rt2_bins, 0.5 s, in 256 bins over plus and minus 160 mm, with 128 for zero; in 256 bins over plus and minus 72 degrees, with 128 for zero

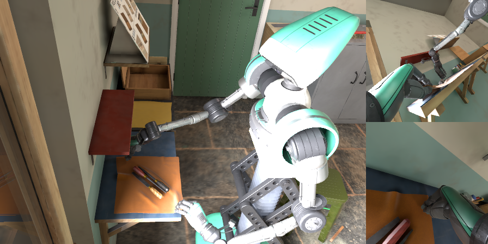R 602 -126 32, 4 0 -100, 91 -42 4, 0, tips 13 47 124, 22 51 126, 3 46 125, -13 47 121, -28 49 109. L 368 134 29, 59 -68 -43, -28 33 -90, 0, tips 14 -40 125, 21 -50 126, 4 -48 126, -13 -47 122, -28 -49 110. Base. Camera 488 904 1063, -9 -78 -62, -100 6 7

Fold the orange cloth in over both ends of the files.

0 126 130 134 128 128 128 255 126 103 140 130 143 135 127 137 132 128 131 128 128 131 128 128 128 128 128 128 128 255 128 128 128 128 128 128 128 128 128 128 128 128 128 128 128 128 128 128
